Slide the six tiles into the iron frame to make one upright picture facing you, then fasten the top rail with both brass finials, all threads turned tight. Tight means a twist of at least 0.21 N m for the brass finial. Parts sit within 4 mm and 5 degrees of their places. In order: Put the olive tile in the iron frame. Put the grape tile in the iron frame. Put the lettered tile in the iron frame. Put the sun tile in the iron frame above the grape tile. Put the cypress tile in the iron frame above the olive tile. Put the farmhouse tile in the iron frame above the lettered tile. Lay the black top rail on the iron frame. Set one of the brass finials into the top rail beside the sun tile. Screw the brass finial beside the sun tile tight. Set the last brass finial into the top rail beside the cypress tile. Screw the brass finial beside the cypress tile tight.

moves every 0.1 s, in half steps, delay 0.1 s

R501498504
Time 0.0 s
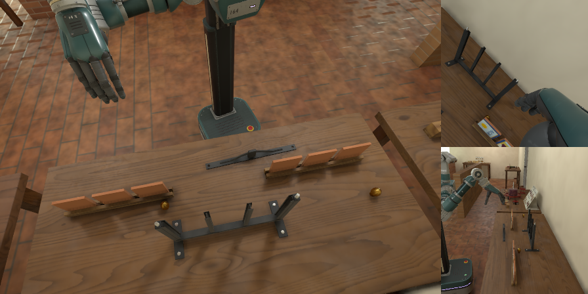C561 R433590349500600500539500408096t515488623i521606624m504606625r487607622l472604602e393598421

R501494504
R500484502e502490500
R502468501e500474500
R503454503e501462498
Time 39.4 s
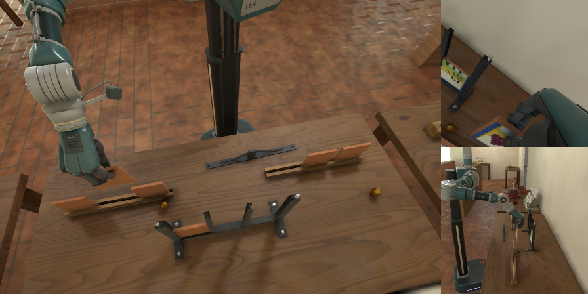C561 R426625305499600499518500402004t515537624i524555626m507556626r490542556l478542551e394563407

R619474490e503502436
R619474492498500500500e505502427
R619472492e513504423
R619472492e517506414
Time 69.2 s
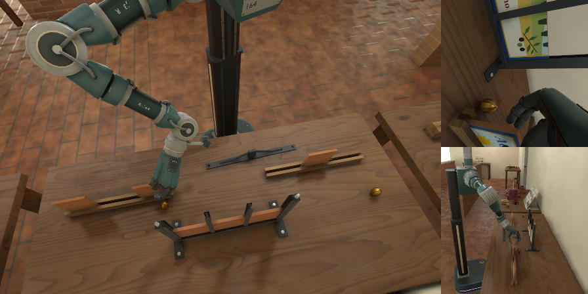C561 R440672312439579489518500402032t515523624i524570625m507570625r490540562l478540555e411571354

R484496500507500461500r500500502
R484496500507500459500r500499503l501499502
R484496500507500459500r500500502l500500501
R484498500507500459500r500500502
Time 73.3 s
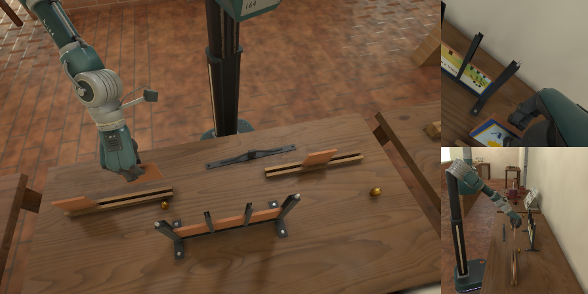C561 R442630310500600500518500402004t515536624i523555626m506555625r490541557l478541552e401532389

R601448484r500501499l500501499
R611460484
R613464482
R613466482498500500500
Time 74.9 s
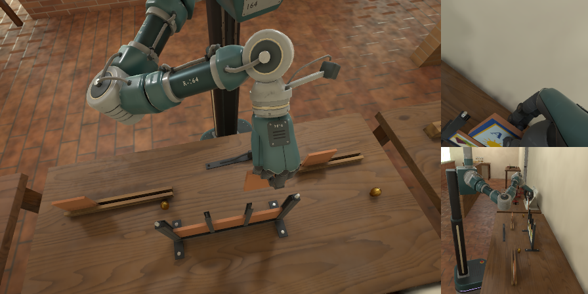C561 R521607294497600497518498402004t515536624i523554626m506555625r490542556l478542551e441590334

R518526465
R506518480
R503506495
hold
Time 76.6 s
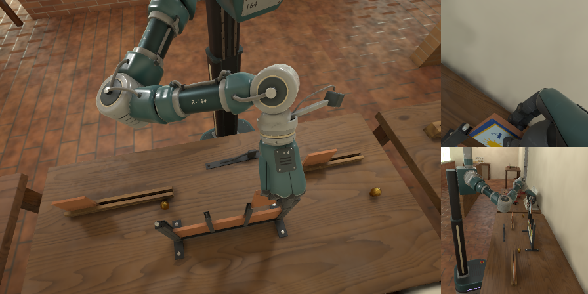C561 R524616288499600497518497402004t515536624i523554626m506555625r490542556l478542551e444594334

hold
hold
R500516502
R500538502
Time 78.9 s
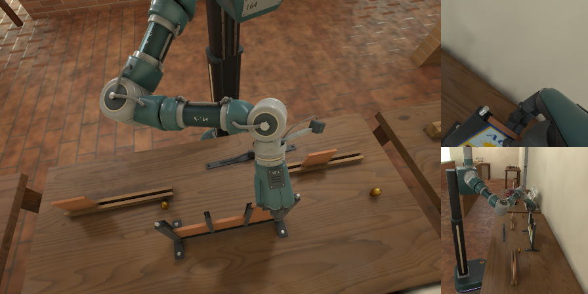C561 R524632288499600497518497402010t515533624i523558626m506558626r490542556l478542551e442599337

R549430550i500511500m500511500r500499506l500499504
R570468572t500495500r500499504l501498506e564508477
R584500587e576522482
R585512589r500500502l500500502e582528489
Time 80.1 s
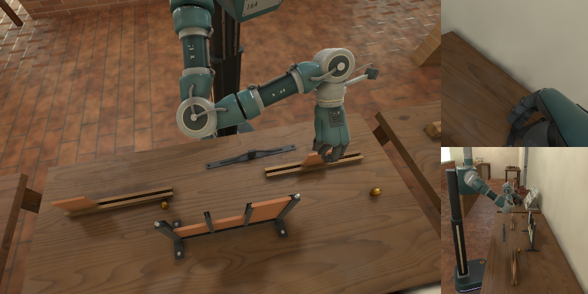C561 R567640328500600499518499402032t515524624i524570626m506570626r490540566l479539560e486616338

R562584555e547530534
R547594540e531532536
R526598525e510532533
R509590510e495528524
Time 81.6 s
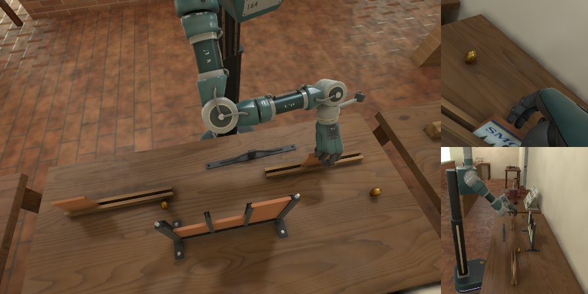C561 R579672338500600501518501402028t515525625i524567626m506568626r490540566l479539560e492625348

Rt500505500i500493500m500494500
Rt500504500i500493500m500494500
Rt500504500i500493500m500494500
Rt500505500i500493499m500494499
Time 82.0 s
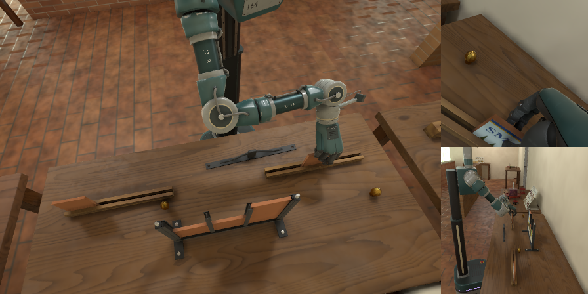C561 R579672338500600501518500402013t515531625i524558626m506560626r490540566l479539560e492625348

Rt500505500i500493499m500494499
Rt500501500i500498500m500494500
Rm500495500
Rt501507498i499496498m500499499l500500499
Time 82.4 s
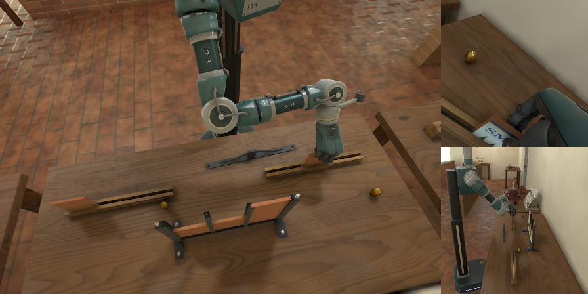C561 R579672338500600500518500402007t515533625i524554626m506554626r490540566l479539560e492625348

Rt501515495i498493497m500498497r500500498l500500498
Rt502521493i498491496m499495496r500500497l500500497
Rm499493496l501500497
R500496502i498490496r500500497
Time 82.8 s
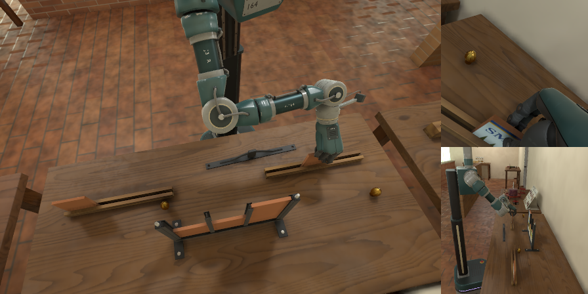C561 R579672338500600501518501402004t515535624i524554626m506555625r490540564l479539558e492625348

R500480502r500500497l501501497
R500460502
R502438501r500500497l500500498
R501422504l500500498
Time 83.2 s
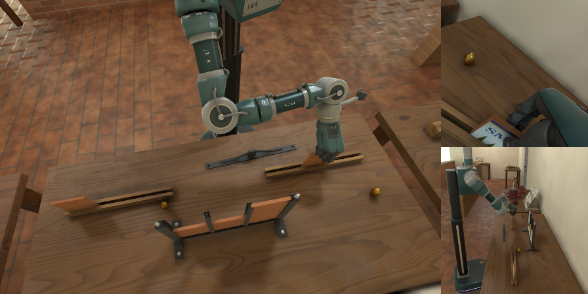C561 R579668338500600500518500402004t515535624i525554626m506555625r491540560l480540555e492624347

R502402501r499501497l500500498e517470475
R500388502e522462470
R493380497e519460469
R480384494m500492496r500501499l500501499e509462469
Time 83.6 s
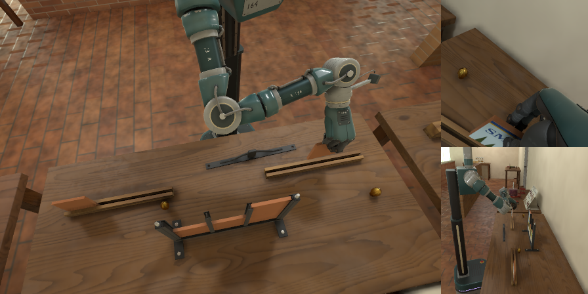C561 R579648338500600500518500402004t515535624i525554626m506555625r490541557l479540552e496618342

R457398481e483458463
R433416469e451442448
R412438459r500501499l500501499e416432442
R403456453498500500500e394420445
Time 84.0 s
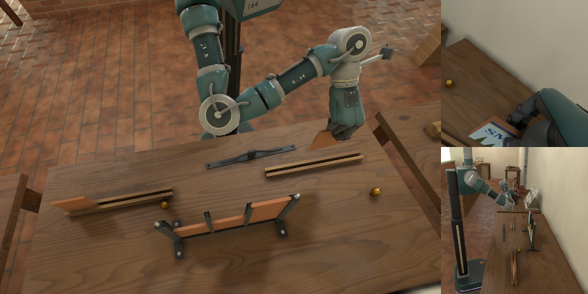C561 R571630335500600500519500402004t515535624i525553626m507555625r490541557l479541552e491611336

R396468453e378412455
R396472453e374418472
R396472453500502502500e375440494
R396472453e376456513
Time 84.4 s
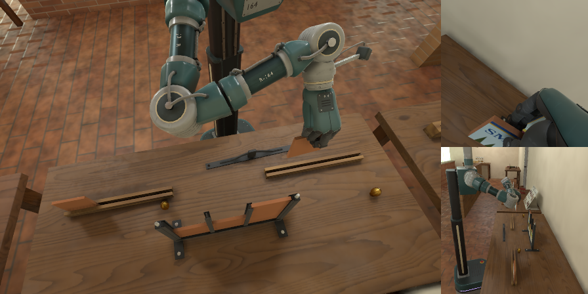C561 R548622323500600499519499402004t515535624i525553626m507555625r490542556l478542551e462592327

R396472453499500502500e376460525
R396474453e375456536
R396472453
R396472453
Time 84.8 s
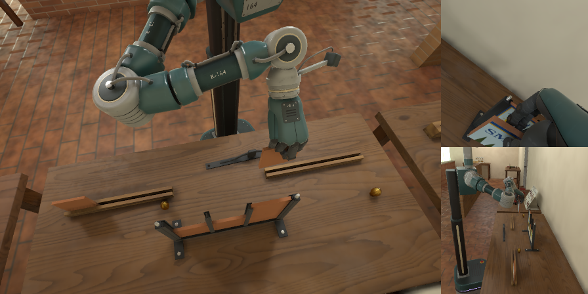C561 R529618314499600498518499402004t515535624i525553626m507555625r490542556l478542551e443586331

R396472453
R396472451499500502500
R396472451
R396472453
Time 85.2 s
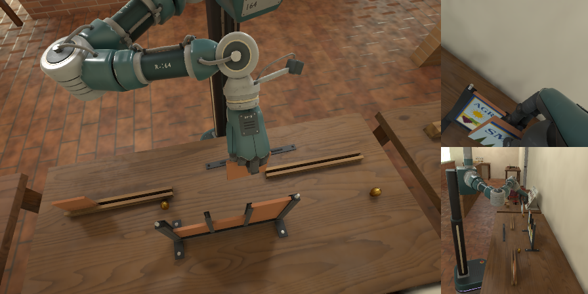C561 R508612304499600498518499402004t515535624i525553626m507555625r490542556l478542551e422576343

R396472453498502500500
R398472452
R407476456
R420484459498500500500
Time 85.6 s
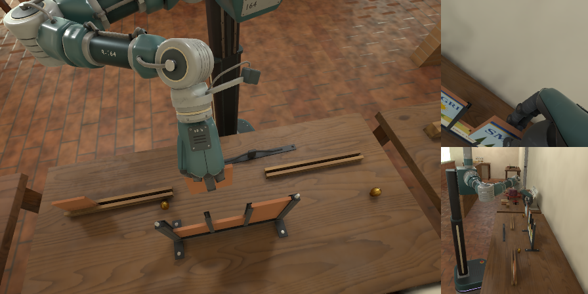C561 R486607294498600498518498402004t515535624i525553626m507555625r490542556l478542551e408566357

R444500456t503518494r499501500
R463516449
R484526450
R497528460
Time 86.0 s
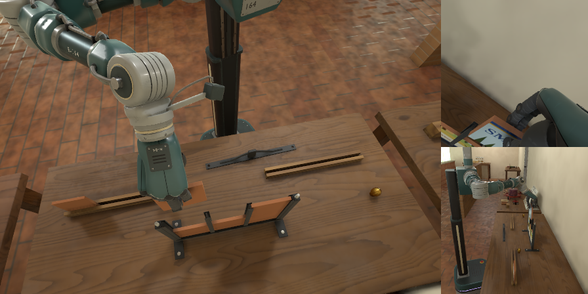C561 R473608283499600497518497402004t515535624i525554626m507555625r490543556l478542551e406563361

R503518479
hold
hold
hold
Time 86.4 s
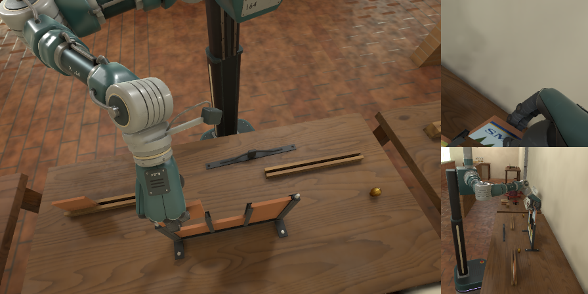C561 R473611278498600497518497402004t515535624i525554626m507555625r489543556l478542551e407564359

hold
R501500504500502500500
R501504506500506500500
R501508506500508502500
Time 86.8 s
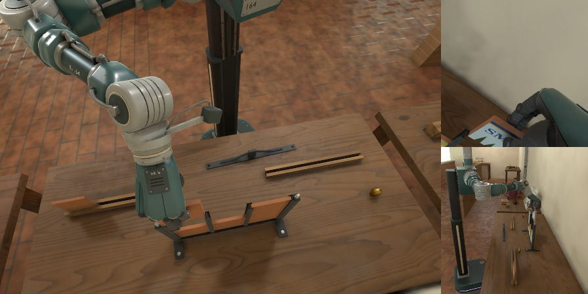C561 R473612278498600497517497401004t515535624i525554626m507555625r489543556l478542551e407564359

R501510506500506502500
R501510504
R501510504
R501508504
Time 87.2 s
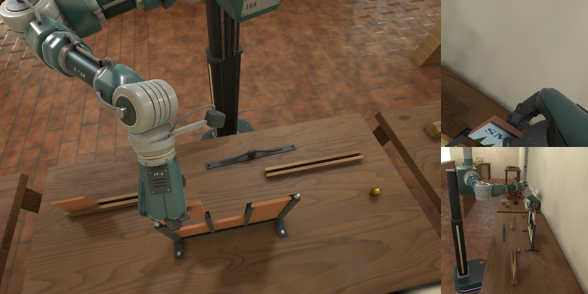C561 R473614279498600497514498401004t515535624i525554626m507555625r489543556l478542551e407565359

R501508504
R501508504
hold
hold
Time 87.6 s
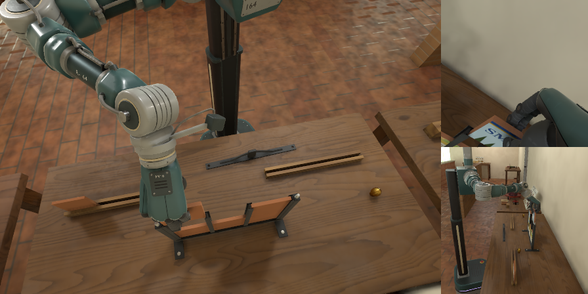C561 R473616279498600497514498401004t515535624i525554626m507555625r489543556l478542551e407565359

Rt504518494i497490496m499491495
hold
R502498501
R502512501
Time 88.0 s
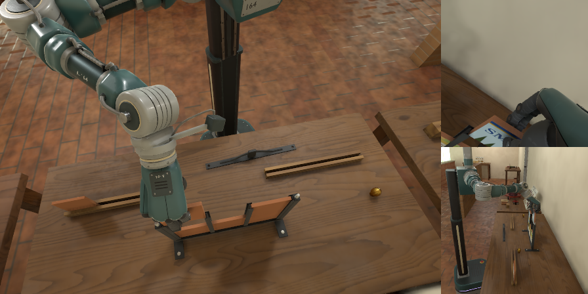C561 R473616279498600497514498401004t516535625i525554626m507554625r489543556l478542551e407565359

R502530501502500500500
R500550502
R500560502
R501568504
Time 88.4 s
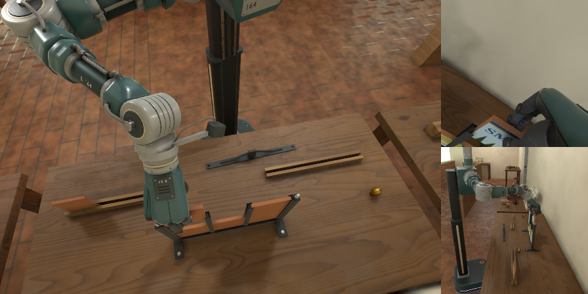C561 R473622278498600498514499401004t516535625i525554626m507554625r489543556l478542551e408566358

R501568504
R501554506
R501534506
R501518504
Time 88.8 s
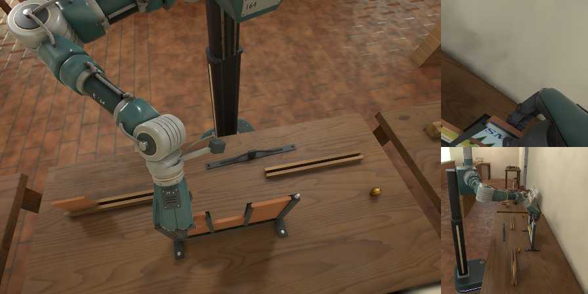C561 R473636278498600498514499401004t516535625i525554626m507555625r489543556l478542551e409569357

R501512504
R501508504
hold
hold
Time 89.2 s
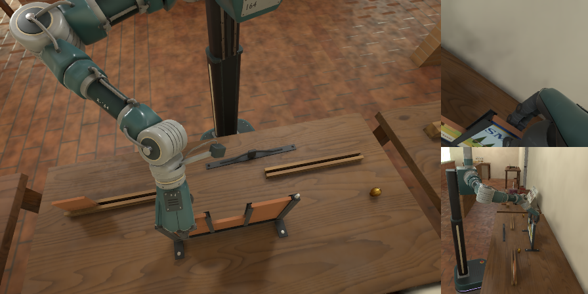C561 R473639278498600498513499401004t516535625i525554626m507555625r489543556l478542551e409570356

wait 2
R501502504
R501504504
hold
R501498504
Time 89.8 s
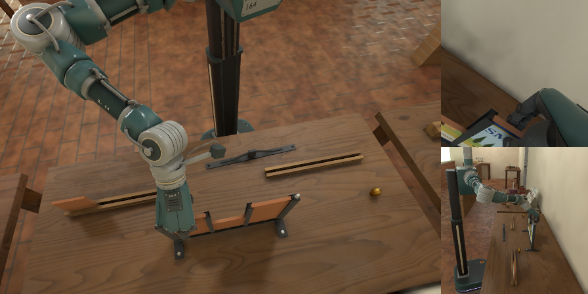C561 R473639278498600498513498401004t516535624i525554626m507555625r489543556l478542551e409570356

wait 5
R501496504t502511497i498494498m499494497
Rt500502500i500499500m500499500
R501496504t500499500i500501500m500501500
R501492504t500499500i500501500m500501500
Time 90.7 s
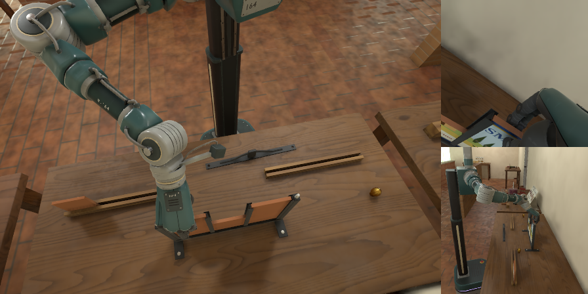C561 R473639278498600498513499401006t515534625i525555626m507556625r489543556l478542551e409570356

R501468504t500498499i500502499m500502499
R499440504t500497499i500502499m500502499
R489414507t500493500i501510500m500507500r500499502l500499502
R472408511t500489500i499514500m500512500r501497504l500499503
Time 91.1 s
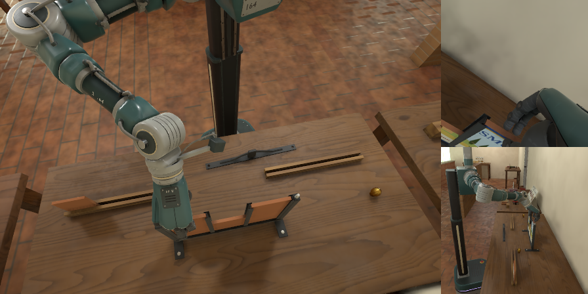C561 R472629279498600498513499401014t515531624i525559625m507560625r490542557l478541551e408567358

R437430519t500493500i499511500r500498506l501497504
R408466528r500499504l501499505
R389492534502498500500
R387500537r500500502l500500503
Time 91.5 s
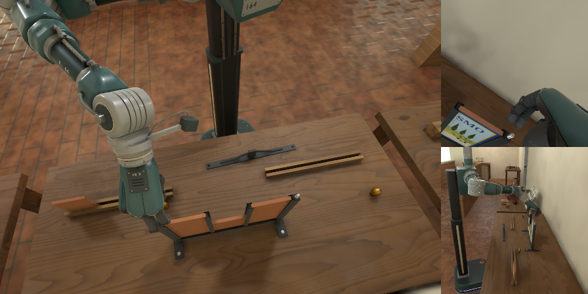C561 R459620283498600498514498401031t515524624i524570625m507570625r490540562l479539556e403558367

R387506535r500500502
R388512533r500500502l500500502e488452564
R390522530501498498500r500500502e492466553
R392532530r500500502
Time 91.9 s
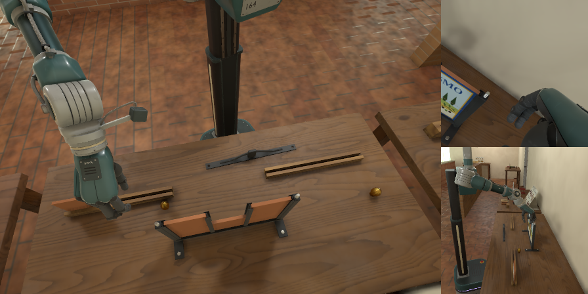C561 R433623290499600499515499401032t515524624i524570625m507570625r490540565l478539559e398543385

R393542527
R397550524500498500500
R398552522
R400554522500498500500
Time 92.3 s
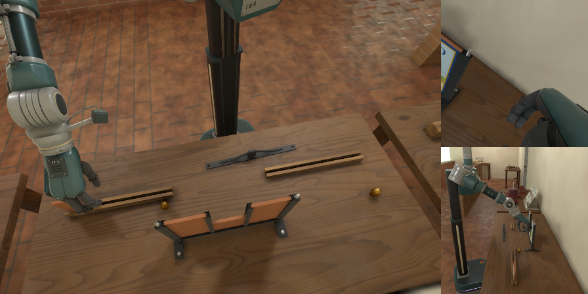C561 R411632294500600499516499401032t515524624i524570625m507570625r490540566l478539560e398543389

R401554523
R403554525502498500500
R403554523
R407558522500496500500
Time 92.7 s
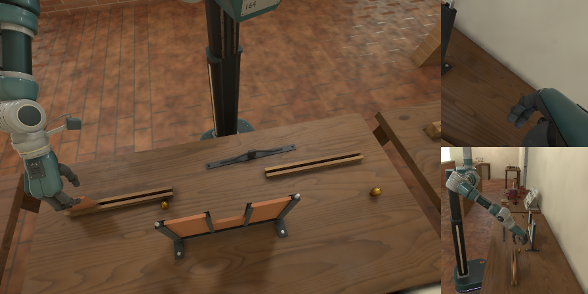C561 R391644299501600500517500401032t515524624i524570625m507570625r490540566l478539560e395554393

R420572519
R442586514500498502500
R469590507
R489584505e509574477
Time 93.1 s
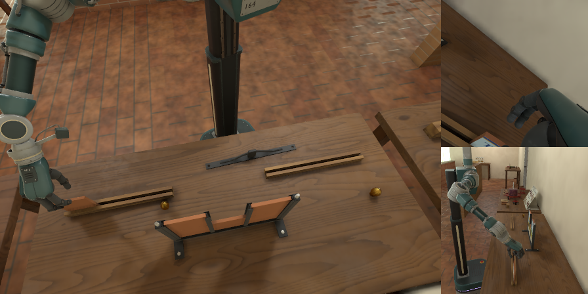C561 R378658301501600500518500402032t515524624i524570625m507570625r490540566l478539560e395565392

R500564502e510566489
R503542503e509568504
R503528503e512580518
R505518503e512570518
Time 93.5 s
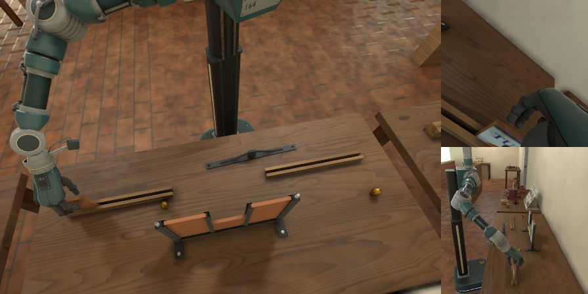C561 R377671301500600500518500402032t515524624i524570625m507570625r490540566l478539560e397582391

R505508503
hold
hold
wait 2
R493498497t500502500i499497500m500498500
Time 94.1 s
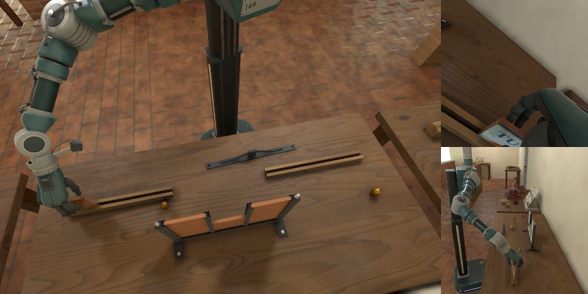C561 R377672302500600500518500402032t515524624i524570625m507570625r490540566l478539560e397586393

R484498493t500503500i499498500m499499500
R486498495t500508498i499495499m499497499r500500498l501500498
Rt500501500i500499500m500500501r500500501l501500500
Rt500505499i500496499m500497500r500500499l501500499
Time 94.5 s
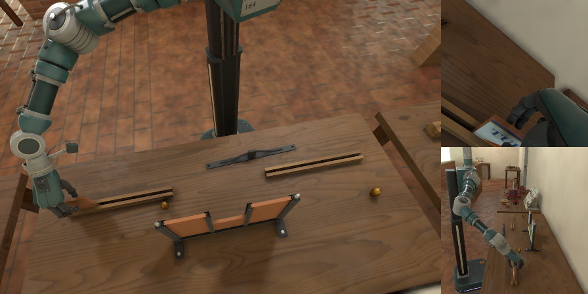C561 R375672300500600500518500402023t515529623i523566625m506568625r490540566l479539559e398587391

Rt500497501i501501500m500500501r500500501l500500501
hold
Ri500502501
Rt500501501i500499501m500497500
Rt500504500i500496500m500495500
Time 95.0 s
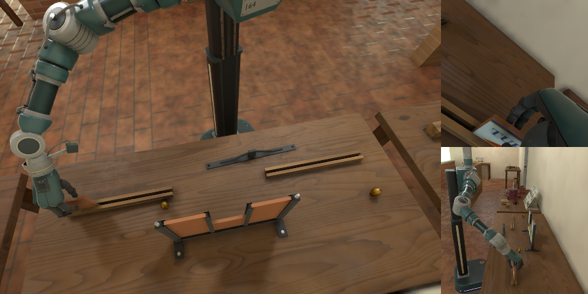C561 R374672301500600500518500402025t515527624i524567626m506567625r490540566l479539559e398587391

Rt500505500i500494500m500495500
Rt500505500i500494500m500495500
Rt500504500i500495500m500495500
Rt500504500i500494500m500495500
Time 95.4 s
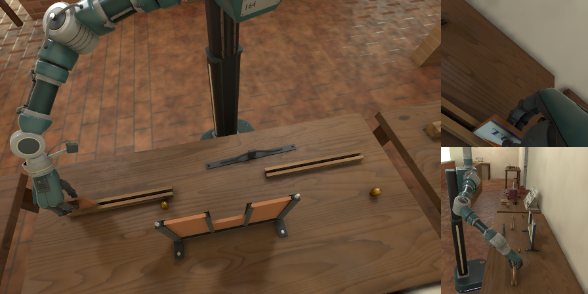C561 R375672301500600500518500402013t515533624i524560626m506560626r490540566l479539559e398587391

Rt500504500i500494500m500495500
Rt500504500i500494500m500495500
Rt499500500i500498500m500494500
Rt500505499i499497499m500498499
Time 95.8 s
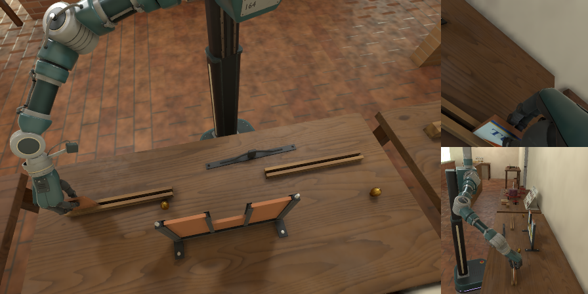C561 R375672300500600500518500402006t515534625i524555626m506555626r490540566l479539559e398587391

Rt501512496i498494497m500497497r500500498l500500498
Rt502519493i498492497m500495496r500500497
R502494501t502519493i498491497m499493496r500500497l501500497
R504478501i498490496m499492496r500500497
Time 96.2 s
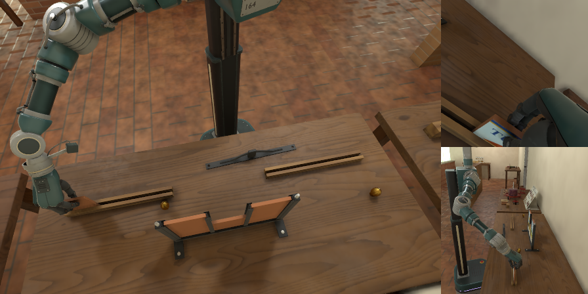C561 R374672301500600500518500402004t515536624i524555626m506556625r490540563l479539557e398587391

R504460501r500500497l501501498
R504442501r500500497l501500498
R503428503r500500497l500500498
R502408501
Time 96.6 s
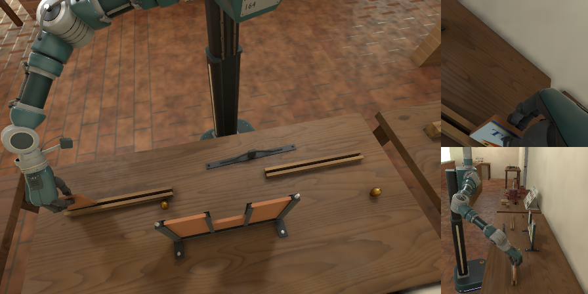C561 R375662300500600500518500402004t515536624i524555626m506555625r490540560l479540554e396581394

R504392501r500501497l500500498
R511384502
R521386501
R543396498r500501499l500501499
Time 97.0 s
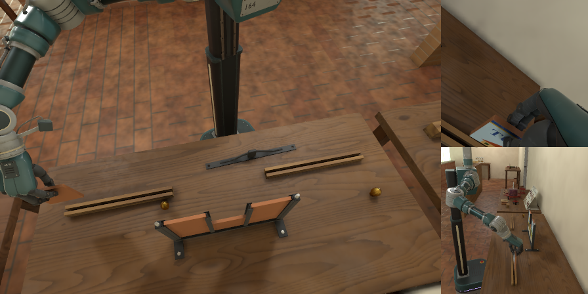C561 R376640301500600500518500402004t515536624i524555626m506555625r490541557l479540553e394571400

R565410495
R589434493
R603454494500500500500r499501499l500501499
R614468494
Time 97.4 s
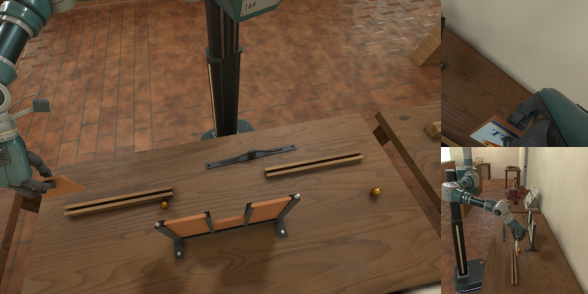C561 R392626300500600500518500402004t515536624i524555626m506555625r490542557l478541552e394564404

R615472491498500500500
R615474491e501486485
R616474493e501492479
R616474493e501498471
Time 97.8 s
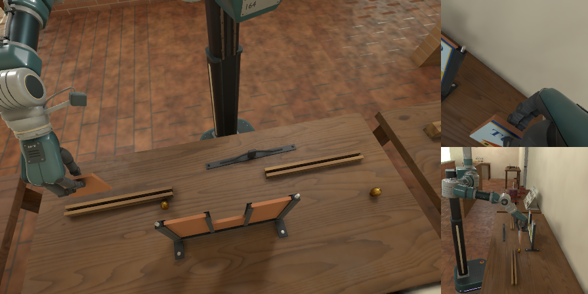C561 R414621298499600499518499402004t515536624i524555626m506555625r490542556l478542551e394560402

R616476493
R616476493500500500500
R614474494
R616474493
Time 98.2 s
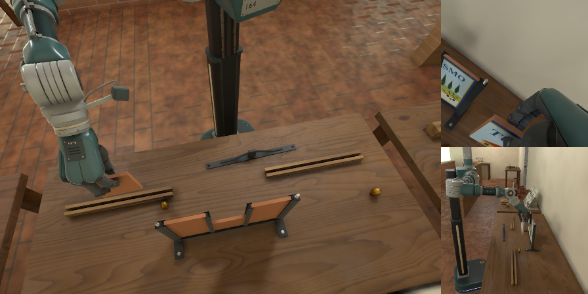C561 R437616296499600499518499402004t515536624i524555626m506555625r490542556l478542551e394559394

R616474493
R616474493498500500500
R614474494
R614474496
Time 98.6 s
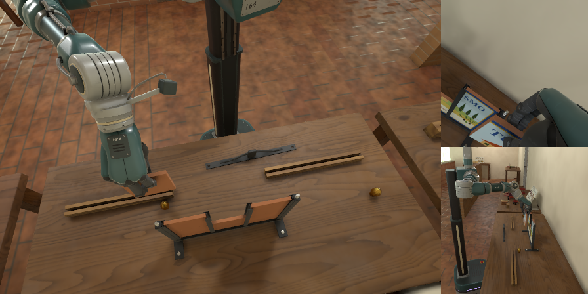C561 R460611294499600498518498402004t515536624i524555626m506555625r490542556l478542551e398560379

R614474496
R614474496500500502500
R612476494
R599480493
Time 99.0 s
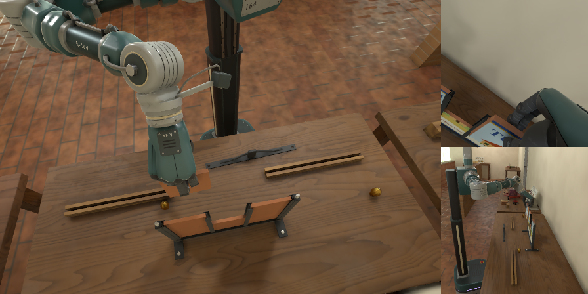C561 R480607293498600499518499402004t515536624i524555626m506555625r490542556l478542551e404562364

R584488490498500500500
R565500480e544502444
R550516470e540502453
R532526464e531506468
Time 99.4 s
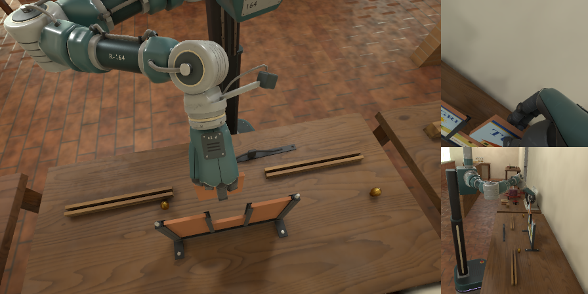C561 R497607288498600498518498402004t515536624i524555626m506555625r490542556l478542551e417564347

R519528467e522508478
R508516480
hold
hold
